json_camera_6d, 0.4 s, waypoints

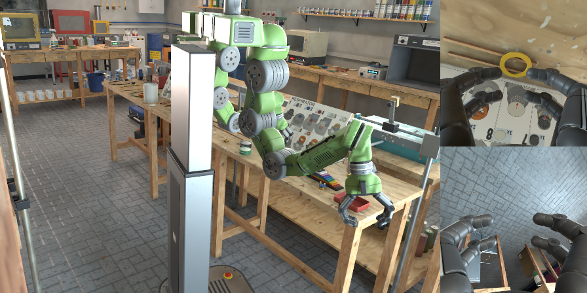R 409 216 1016, 15 98 13, 94 -10 -34, 50, tips 18 -33 132, 18 33 132, -18 33 132, -18 -33 132. L 331 -29 1990, 21 82 53, -77 -20 61, 30, tips 18 23 131, 18 -23 130, -18 -23 130, -18 23 131. Base. Camera 1574, 5 -93 -37
{"right": {"position": [0.409, 0.216, 1.016], "rotation": [0.319, -0.170, 0.932, 0.935, -0.103, -0.339], "gripper": 0.050, "thumb": [0.018, -0.033, 0.132], "index": [0.018, 0.033, 0.132], "middle": [-0.018, 0.033, 0.132], "ring": [-0.018, -0.033, 0.132]}, "left": {"position": [0.331, -0.029, 1.990], "rotation": [-0.604, 0.536, -0.589, -0.770, -0.201, 0.606], "gripper": 0.030, "thumb": [0.018, 0.023, 0.131], "index": [0.018, -0.023, 0.130], "middle": [-0.018, -0.023, 0.130], "ring": [-0.018, 0.023, 0.131]}, "base": [0.000, 0.000, 0.000]}

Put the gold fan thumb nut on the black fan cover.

{"right": {"position": [0.409, 0.217, 1.016], "rotation": [0.312, -0.179, 0.933, 0.937, -0.103, -0.333], "gripper": 0.050, "thumb": [0.019, -0.033, 0.133], "index": [0.018, 0.033, 0.132], "middle": [-0.018, 0.032, 0.132], "ring": [-0.018, -0.034, 0.133]}, "left": {"position": [0.242, -0.058, 2.054], "rotation": [-0.017, 0.596, -0.803, -0.991, 0.097, 0.093], "gripper": 0.030, "thumb": [0.018, 0.024, 0.131], "index": [0.018, -0.023, 0.131], "middle": [-0.018, -0.023, 0.131], "ring": [-0.018, 0.023, 0.131]}, "base": [0.000, -0.001, 0.000]}
